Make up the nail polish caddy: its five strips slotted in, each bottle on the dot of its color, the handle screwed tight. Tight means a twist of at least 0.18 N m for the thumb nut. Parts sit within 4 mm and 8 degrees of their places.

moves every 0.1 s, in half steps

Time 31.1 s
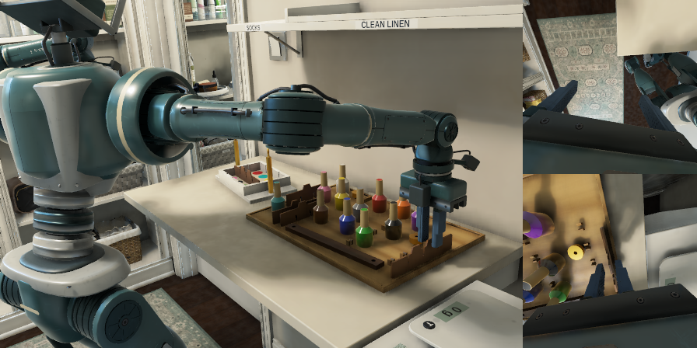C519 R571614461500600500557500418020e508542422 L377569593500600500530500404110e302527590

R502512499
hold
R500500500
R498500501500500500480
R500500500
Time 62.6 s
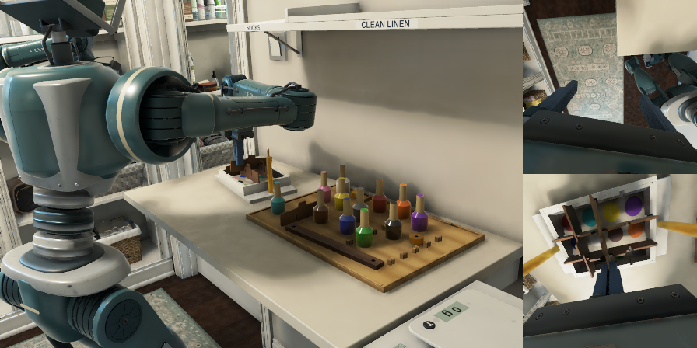C519 R475606583495600500544502410002e515557517 L377569593500600500530500404110e302527590

R500512500
R500512500
R500510500
R501510502500498500500
R504510502
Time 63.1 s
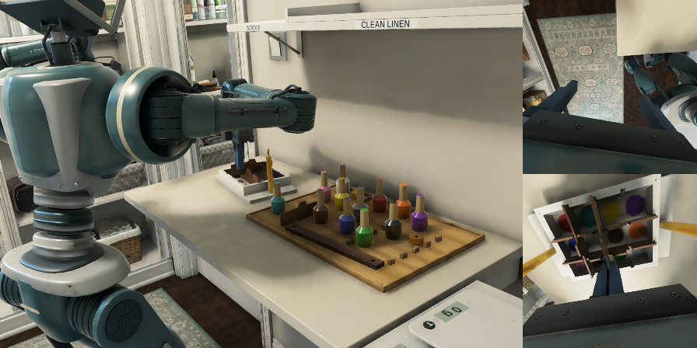C519 R475609583495600499544502410002e514558517 L377569593500600500530500404110e302527590

R504510502500500500500
R504510502
R501512502501500494500
R501500502500500500500
R504502502
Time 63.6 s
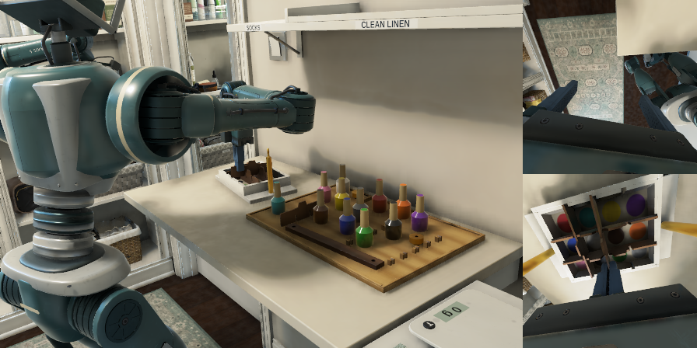C519 R475610583495600499544501410002e514558517 L377569593500600501530500404110e302527590

hold
hold
hold
hold
R504492502502500496500
R504478502504500495500
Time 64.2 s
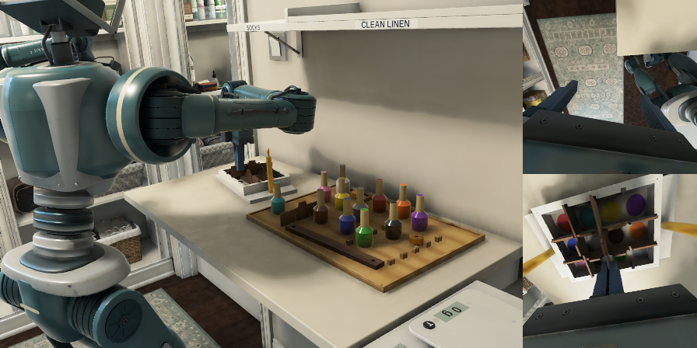C519 R475610583495600499544501410002e514558517 L377569593500600500530500404110e302527590

R503468501504500492500
R503464501504500492500
R500468500503500493500
R498472501502500496500
R497484499501500497500
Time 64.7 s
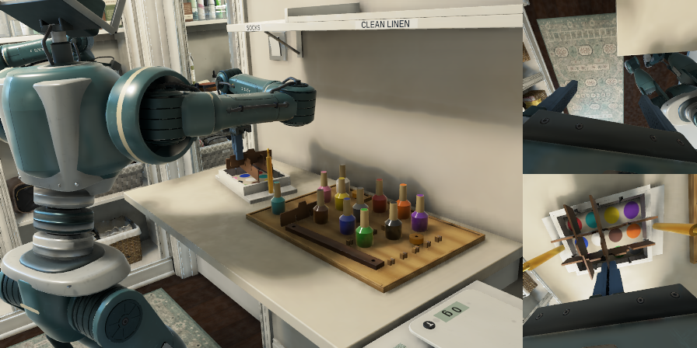C519 R475602583500600502544502410002e515554518 L377569593500600500530500404110e302527590

hold
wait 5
R502502499
R503506501498500504500
R503510501
R501510502
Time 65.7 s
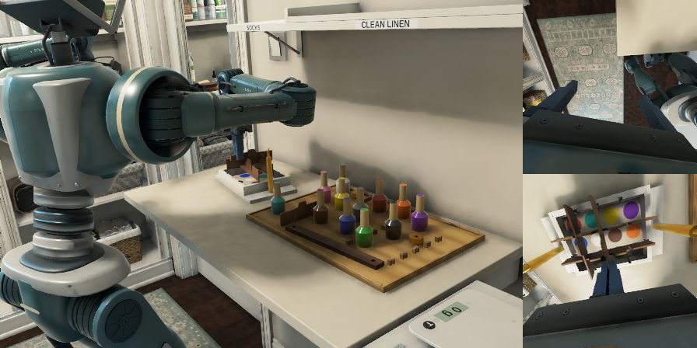C519 R476602583499600501544501410002e514554518 L377569593500600500530500404110e302527590

R500512500
R499512498
R499512498
R500510500
R500510500
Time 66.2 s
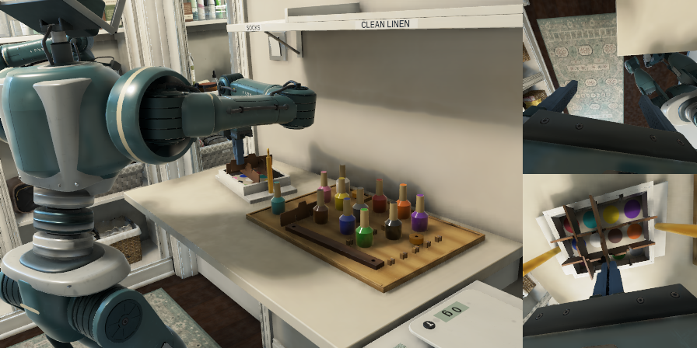C519 R476605583499600501544501410002e514556517 L377569593500600500530500404110e302527590

R501512502
R501514502
R500512500
R500512500
R501514502
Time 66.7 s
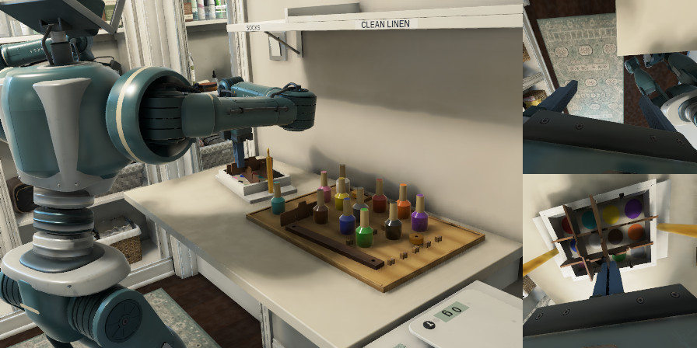C519 R476608583499600501544502410002e514557517 L377569593500600501530500404110e302527590

R501500502500500500500
hold
hold
hold
hold
hold
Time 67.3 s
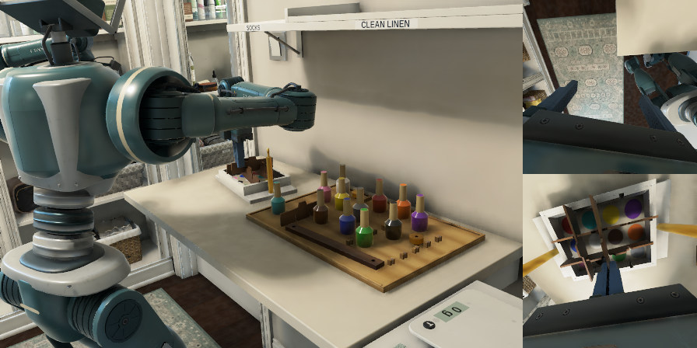C519 R476607583499600501544502410002e515557517 L377569593500600500530500404110e302527590

R500492500501500497500
R500482500502500496500
R500472500503500493500
R500472500504500492500
R500474500503500493500
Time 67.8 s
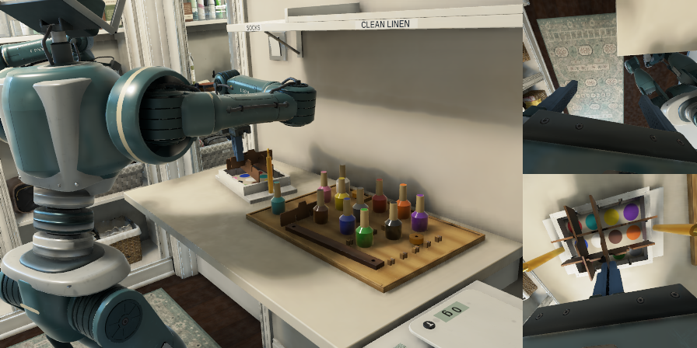C519 R476602583504600504544502410002e515554518 L377569593500600500530500404110e302527590

R500480500502500496500
R500488500
R500496500
hold
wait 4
R500502500
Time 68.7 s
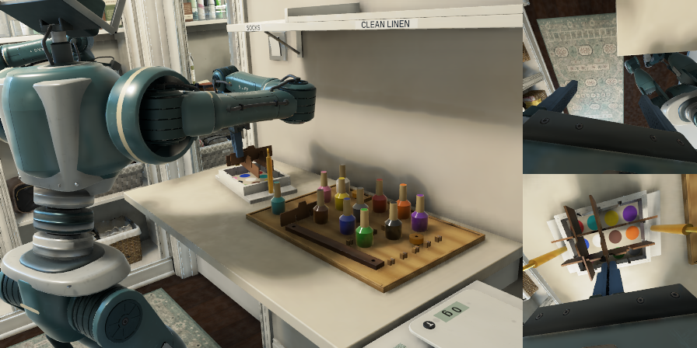C519 R476600583505600504544502410002e515553518 L377569593500600500530500404110e302527590

R497506499
R496508498
R498510497
R499508498
R500504500
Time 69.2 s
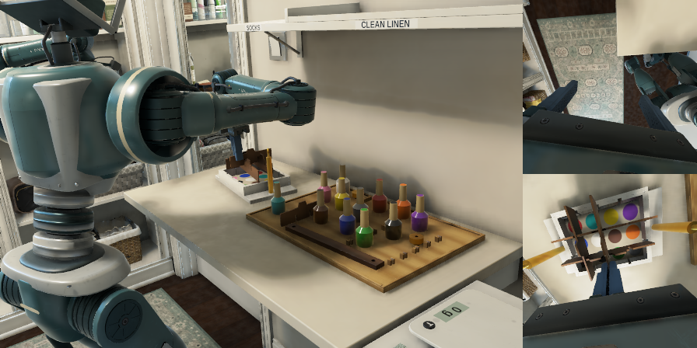C519 R475602582505600504544502410002e515554518 L377569593500600500530500404110e302527590

hold
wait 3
R500502500
R500506500
R502510499
R502512499
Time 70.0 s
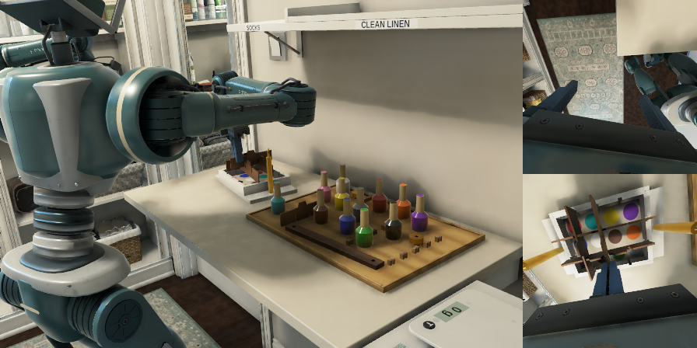C519 R475604582505600504544502410002e515554518 L377569593500600500530500404110e302527590

R500512500
R500510500
R500510500
R500510500
R500510500
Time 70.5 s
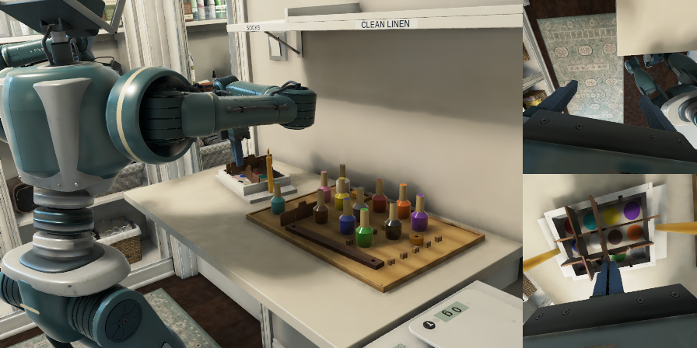C519 R475607582505600504544502410002e515556517 L377569593500600500530500404110e302527590

R500510500
R501510502
R501508502
R501508502500500500500
R500500500
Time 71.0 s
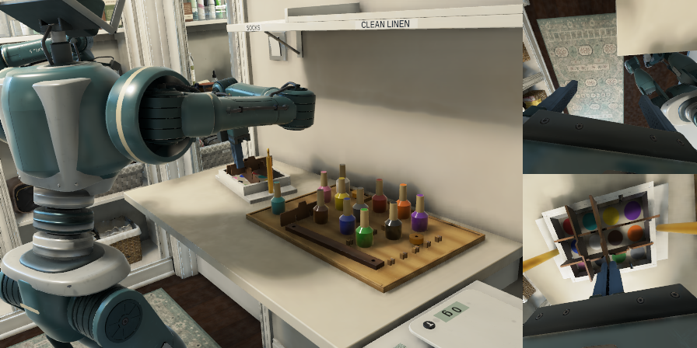C519 R475608582506600504544501410002e514556518 L377569593500600501530500404110e302527590

hold
hold
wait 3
R500498500
R500496500504500502500
R501494502505500504500
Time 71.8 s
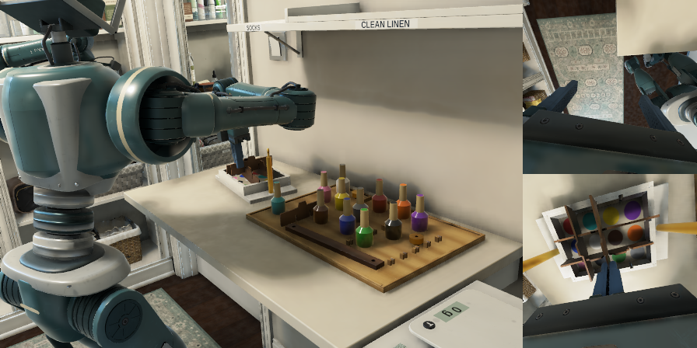C519 R475607582505600505544502410002e515556517 L377569593500600500530500404110e302527590

R499496503507500503500
hold
hold
hold
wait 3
R500500500
